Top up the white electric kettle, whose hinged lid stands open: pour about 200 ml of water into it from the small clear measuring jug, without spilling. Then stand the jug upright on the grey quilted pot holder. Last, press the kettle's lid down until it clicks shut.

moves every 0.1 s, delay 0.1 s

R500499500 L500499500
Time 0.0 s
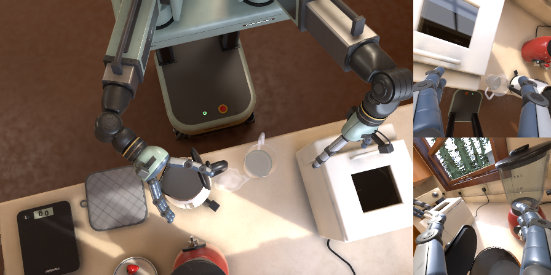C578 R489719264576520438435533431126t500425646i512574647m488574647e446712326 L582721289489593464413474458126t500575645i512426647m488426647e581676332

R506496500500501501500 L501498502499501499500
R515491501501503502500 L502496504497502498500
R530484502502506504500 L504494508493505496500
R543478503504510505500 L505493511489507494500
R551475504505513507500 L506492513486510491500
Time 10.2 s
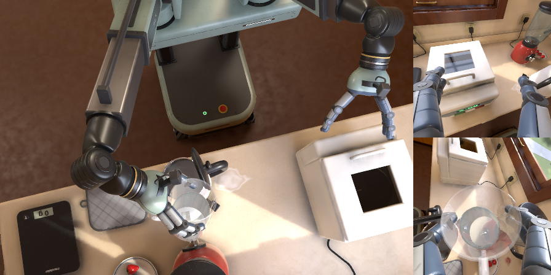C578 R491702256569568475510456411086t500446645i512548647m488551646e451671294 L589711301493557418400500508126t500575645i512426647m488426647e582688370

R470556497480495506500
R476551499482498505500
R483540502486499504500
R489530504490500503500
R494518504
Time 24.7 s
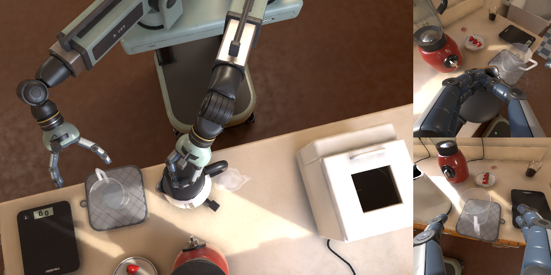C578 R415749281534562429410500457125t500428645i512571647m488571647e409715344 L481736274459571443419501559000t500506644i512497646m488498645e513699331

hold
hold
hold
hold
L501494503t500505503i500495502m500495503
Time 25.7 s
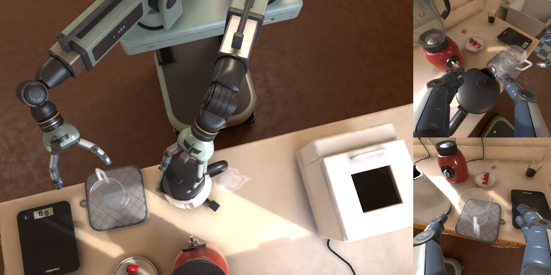C578 R415749281534562429410500457125t500428645i512571647m488571647e409715344 L483728277458570442419500559088t500554652i512450653m488449653e515694335

L528471538498500502500t500510496
L523480530
L515488519t500500499
Lm500499500
L504497504
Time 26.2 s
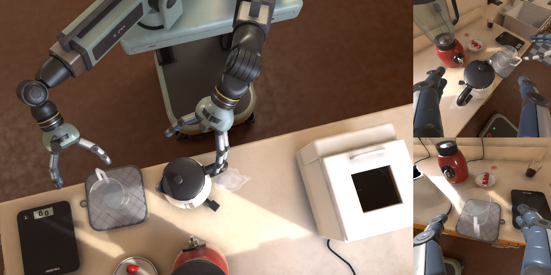C578 R415749281534562429410500457125t500428645i512571647m488571647e409715344 L493717291457567440419500559126t500575645i512427647m488427646e524687349

hold
hold
hold
hold
hold
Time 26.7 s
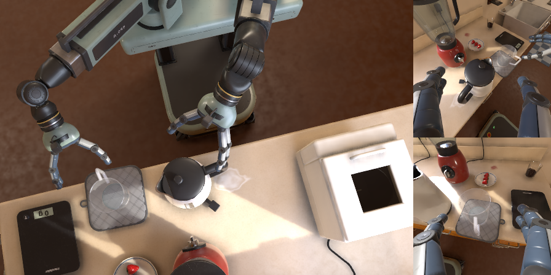C578 R415749281534562429410500457125t500428645i512571647m488571647e409715344 L494716292457567440419500559126t500574645i512427647m488426646e525686350

hold
hold
hold
hold
hold
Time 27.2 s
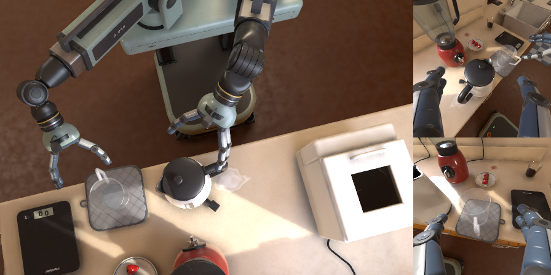C578 R415749281534562429410500457125t500428645i512571647m488571647e409715344 L494716292457567440419500559126t500574645i512427647m488426647e525686350

hold
hold
hold
hold
hold
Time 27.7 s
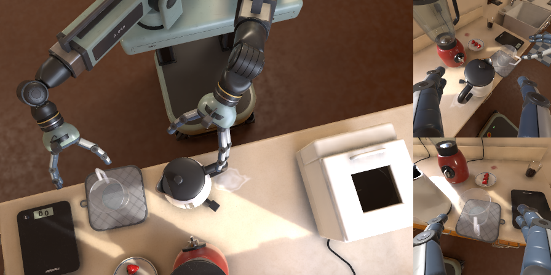C578 R415749281534562429410500457125t500428645i512571647m488571647e409715344 L494716292457567440419500559126t500574645i512427647m488426647e525686350

done
